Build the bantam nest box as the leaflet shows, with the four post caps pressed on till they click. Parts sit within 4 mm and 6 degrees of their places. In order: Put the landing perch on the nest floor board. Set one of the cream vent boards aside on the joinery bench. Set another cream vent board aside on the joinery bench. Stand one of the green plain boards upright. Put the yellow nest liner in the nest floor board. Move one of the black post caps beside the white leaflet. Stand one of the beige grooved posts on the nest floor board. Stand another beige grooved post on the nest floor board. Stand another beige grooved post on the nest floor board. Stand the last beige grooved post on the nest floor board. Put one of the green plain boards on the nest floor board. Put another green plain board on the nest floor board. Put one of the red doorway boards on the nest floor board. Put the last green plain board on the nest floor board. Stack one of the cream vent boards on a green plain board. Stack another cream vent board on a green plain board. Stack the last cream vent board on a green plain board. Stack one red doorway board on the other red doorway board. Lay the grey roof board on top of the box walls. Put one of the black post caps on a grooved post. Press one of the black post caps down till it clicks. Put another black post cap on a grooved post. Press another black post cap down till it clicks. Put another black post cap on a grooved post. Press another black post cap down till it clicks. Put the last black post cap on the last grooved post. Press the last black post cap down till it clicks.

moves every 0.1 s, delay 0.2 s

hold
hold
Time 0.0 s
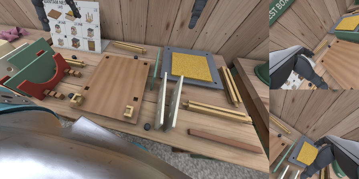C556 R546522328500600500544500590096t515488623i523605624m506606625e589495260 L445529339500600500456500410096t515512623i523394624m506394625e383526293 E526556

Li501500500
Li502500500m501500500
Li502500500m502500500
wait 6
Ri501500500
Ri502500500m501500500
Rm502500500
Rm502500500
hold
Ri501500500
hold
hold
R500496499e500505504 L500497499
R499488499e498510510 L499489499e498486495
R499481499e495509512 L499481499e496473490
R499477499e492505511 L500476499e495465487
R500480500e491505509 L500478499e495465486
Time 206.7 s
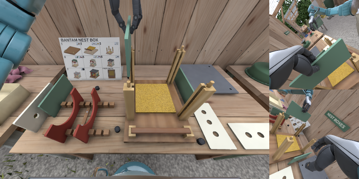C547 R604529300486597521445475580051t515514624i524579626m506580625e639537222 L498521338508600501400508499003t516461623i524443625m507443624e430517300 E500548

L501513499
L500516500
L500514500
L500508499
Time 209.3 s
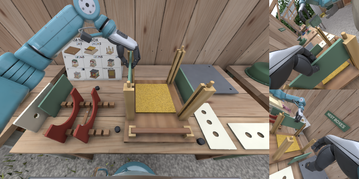C547 R604529300486597520445475580051t515514624i524579626m506580625e639537222 L498557337508600500400508500003t516461623i524443625m507443624e420541300 E500548

L500539500
L500539500e494518495
L500537500
L500529500
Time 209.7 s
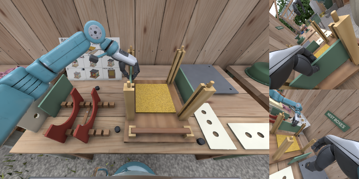C547 R604529300486597520445475580051t515514624i524579626m506580625e639537222 L498574337508600500400508500003t516461623i524443625m507443624e418550298 E500548

L500520500
L500513500
L500508500
L500504500
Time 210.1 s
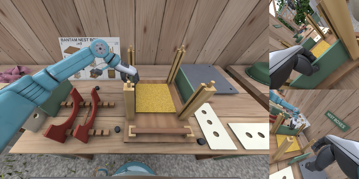C547 R604529300486597521445475580051t515514624i524579626m506580625e639537222 L498586337508600500400508500003t516461623i524443625m507443624e416556297 E500548

hold
hold
R498507507501497499500t501507500i500495500m500495500 L500501500t501490497i499505499m499505498
R495515514502493497500 Lt499500500i500501500m500501500
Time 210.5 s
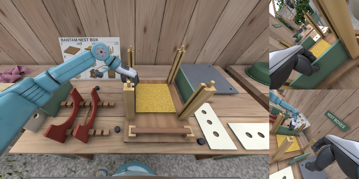C547 R604529300486597521445475580051t515514624i524579626m506580625e639537222 L498589337508600500400508500003t516461623i524443625m507443624e416557296 E500548

R491524522502488496500i500494500m500495500 Lt500501500i500499500m500499500
R489529528503485495500t500504500i500495500m500495500 Lt500501500i500498500m500498500
R488533532504483495500t500504499i500497499m500498499 Lt500501500i500498500m500498500
R488534533504483494500t501515497i499492498m500493498 L500499500t500502500i500497500m500497500
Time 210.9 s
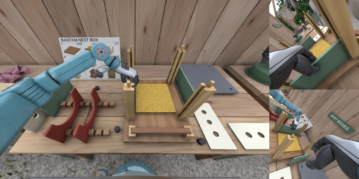C547 R602534305487597521437476574040t515520624i524574626m506575625e640536224 L498588337508600500400508500006t516463624i524442625m507442624e416557296 E500548

R488535533504483494500t500502500i500498500m500499500 L498489500501499500500t500507500i500495500m500494500
R487534533504483494500t500508498i500495499m500495499 L495479499i500495500
R487534532504483494500t499493501i501503501m500502501 L486471495500497499500t500505501m500497501
R488534532504483494500 L477467491500494499500t500503501i500498500m500499501
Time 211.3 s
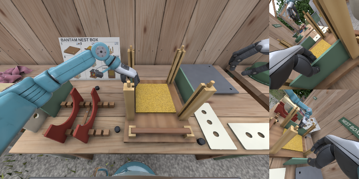C547 R597548319490597523419478554024t516530623i523568625m506569624e639534234 L498587337508600501400508499013t516466624i524438625m507438624e416556296 E500548

R488535532504483494500e492499537 L466468487501490498500m500499501
R488534533504483494500t500497501e489499538 L459473484501488498500t500501500
R487534532504483494500 L455476483500487498500
R488535531504483493500 L454477482500487498500
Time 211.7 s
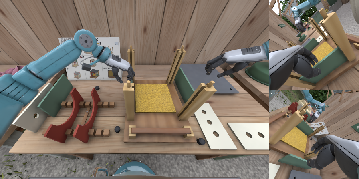C547 R592563333491596526406483531032t515524624i524570625m506571625e637534249 L489574334509600503401510491022t515472624i524435625m507435625e406552293 E500548

R489535530504484494500 L455477482500487498500
R490533528504486495500 L455477482500487498500
R492529521503491496500 L455476483501487498500e466484460
R496522514502495498500 L455476482501487498500
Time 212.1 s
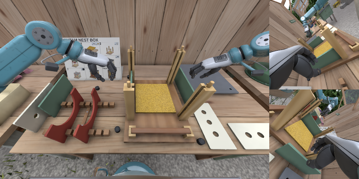C547 R587578346493596529401491507033t515523624i524570625m506571625e630536266 L470565326512599506405513472022t515472624i524435625m507434625e389548280 E500548

R499512506501498499500 L455476482500487498500
L455477482500487498500
L455477483501487498500
R500500500 L455476482501487498500
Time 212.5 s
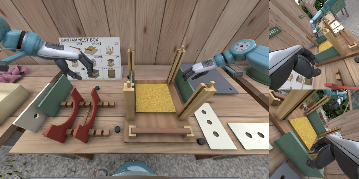C547 R585587353493595531400494497033t515523624i524570625m506571625e625540273 L451554319513599510412516455023t515472624i524435625m507434625e376542262 E500548

L455476482500487498500
L456477483500487498500
L455477483501487498500
L455476483501487498500
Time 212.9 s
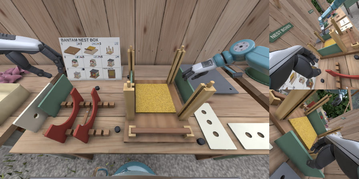C547 R585588353493595531400494497033t515523625i524570625m506571625e625540273 L433544312514598514423520439023t515472624i524435625m507434625e369535241 E500548

L457477482501488498500e502492464
L459479484500488498500
L467483488500490498500
L477488491500493499500
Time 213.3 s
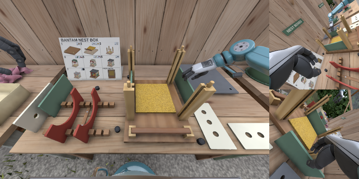C547 R585587353493595531400494497033t515523624i524570625m506571625e625540273 L414535304515597518436523426023t515472624i524435625m507434625e369530222 E500548

L488494495
hold
hold
hold
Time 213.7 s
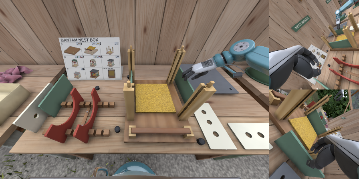C547 R585587353493595531400494497033t515523625i524570625m506571625e625540273 L404529300515597520445525420023t515472624i524435625m507434625e370529216 E500548

hold
hold
L501500501
R500500499
hold
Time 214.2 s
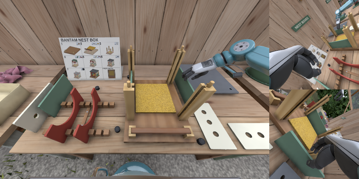C547 R585587353494595531400494497033t515523625i524570625m506571625e625540273 L403529300514597520445525420023t515472624i524435625m507434625e370529216 E500548

hold
hold
R500506503
R500512505e496501506
R499516506
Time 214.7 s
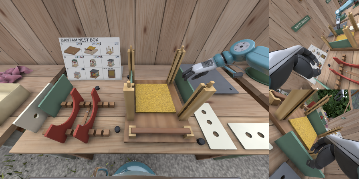C547 R585587353493595531400494497033t515523624i524570625m506571625e625540273 L404529300514597520445525420023t515472624i524435625m507434625e369529216 E500548

R499516506
R499516505
R499512504
R499507502
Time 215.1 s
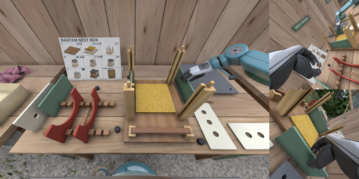C547 R584593355493595531400494497033t515523625i524570625m506571625e624542275 L404529301514597520445525420023t515472624i524435625m507434625e369529216 E500548

hold
hold
Rt500504500i500497500m500498500
Rt500509500i500491500m500492500
Rt500513500i500487500m500489500
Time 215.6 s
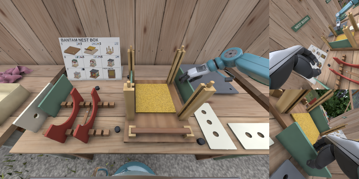C547 R584597356493595531400494497033t515523625i524570625m506571625e623543276 L404529301514597520445525420023t515472624i524435625m507434625e369529216 E500548

Rt500511500i500491500m500489500
Rt500505500i499494500m500495500
Rt500503500m500496500
Rt501506498i499495499m500498499
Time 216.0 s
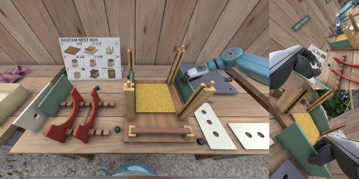C547 R584597356493595531400494497011t515534625i524559626m506561625e623543276 L404529300514597520445525420023t515472624i524435625m507434625e369529216 E500548

Rt502514495i499492497m500495497
Rt502520492i498489496m499492496
Rt502522491i497488495m499491496
R500499500t502522491i497487495m499490496
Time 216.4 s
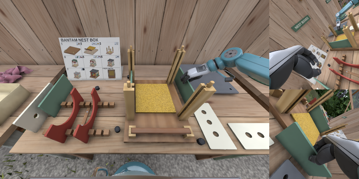C547 R584597356494595531400494497005t515538624i524557626m507557624e623543276 L404529300514597520445525420023t515472624i524435625m507434625e369529216 E500548

R500494501
R500489501
R500484500t503523490
R500481499
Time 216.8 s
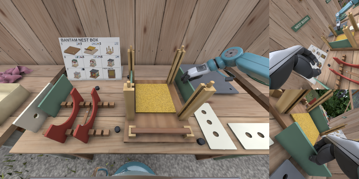C547 R584595356493595531400494497004t515538624i523556626m506557625e622543276 L404529300514597520445525420023t515472624i524435625m507434625e369529216 E500548

R500481500
R500484500
R500490500
hold
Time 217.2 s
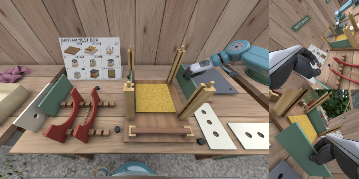C547 R584588356494595531400494497003t515538624i524556626m506557625e623540276 L404529301514597520445525420023t515472624i524435625m507434625e369529216 E500548

hold
hold
R499488499
R498475498e501488500
R497460497e501482499
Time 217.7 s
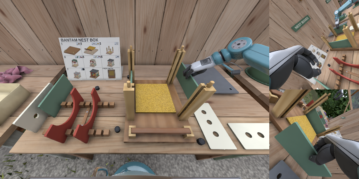C547 R584587356493595531400494497003t515538624i524556626m506557625e623540276 L404529300514597520445525420023t515472624i524435625m507434625e369529216 E500548

R497452497e500480498
R497446496e498479501
R496445496e496479502
R496444496500501501500e495478504
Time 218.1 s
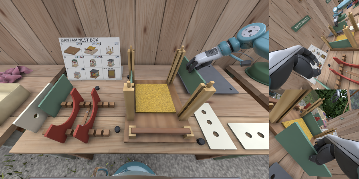C547 R583572355494595531400494497003t515538624i524556626m506557625e623533276 L404529301514597520445525420023t515472624i524435625m507434625e369529216 E500548

R497444497e493478504
R496444496e490477506
R495443495e487474507
R494444493e486474506
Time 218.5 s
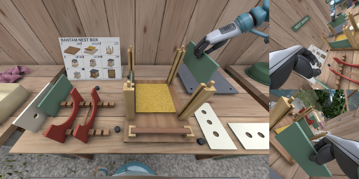C547 R582549353493595531400493498003t515538624i524556626m506557625e621524276 L404529300514597520445525420023t515472624i524435625m507434625e369529216 E500548

R492447491e486474505
R486453485e491477499
R479462478500501501500
R472480470
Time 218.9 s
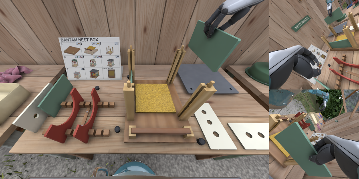C547 R579526351493595531400493498003t515538624i524556626m506557625e616514279 L404529300514597520445525420023t515472624i524435625m507434625e369529216 E500548

R470497467500501502500t502522491m499490495
R479513476
R491519489
R498515497
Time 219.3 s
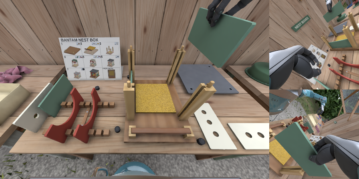C547 R569516339492595531400492499003t515538624i524556626m506557625e619511274 L404529300514597520445525420023t515472624i524435625m507434625e370529216 E500548

hold
hold
hold
hold
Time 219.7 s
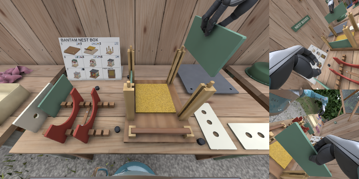C547 R566522336492595531400491499003t514538624i524556626m505557625e622514272 L404529300514597520445525420023t515472624i524435625m507434625e369529216 E500548

R499507501
R499513500e505503494
R500516500501501500500e506504494
R501514500
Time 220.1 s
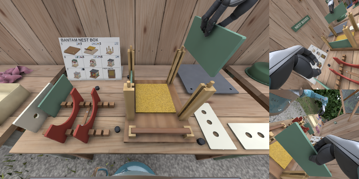C547 R566522336491595531400491499003t514538624i524556626m505557625e622515272 L404529300514597520445525420023t515472624i524435625m507434625e369529216 E500548

R500510500
hold
hold
hold
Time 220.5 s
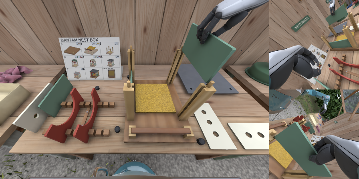C547 R566528337492594532400491500003t514538624i524556626m505557625e624517270 L404529300514597520445525420023t515472624i524435625m507434625e369529216 E500548

R501500499
R501501499499499500500
R501502499
R500502500
R500502500
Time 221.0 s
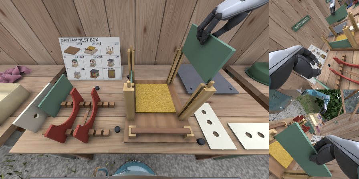C547 R566529336492595531400491499003t514538624i524556626m505557625e624517270 L404529300514597520445525420023t515472624i524435625m507434625e369529216 E500548

R500503500
hold
hold
Ri497486494
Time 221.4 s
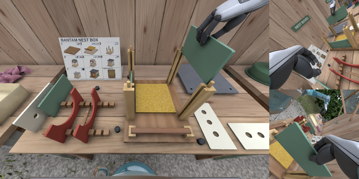C547 R566530336491595531400491499003t514538624i524556626m505557625e625517270 L404529300514597520445525420023t515472624i524435625m507434625e369529216 E500548

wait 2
R500508500
R500518500
R500529500
R500534500
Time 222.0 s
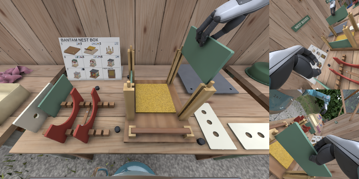C547 R566531336491595531400491499003t514538624i523556625m505557625e625518270 L404529300514597520445525420023t515472624i524435625m507434625e370529216 E500548

R500538500
R500539500
R500539500e507512492
R500539500e506511492
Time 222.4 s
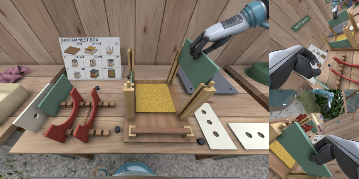C547 R566545336492595531400491499003t514538624i523556625m505557625e628524267 L404529300514597520445525420023t515472624i524435625m507434625e369529216 E500548

R500539499501500500500e505513494
R500540499e504513495
R500539500e503511496
R500539500
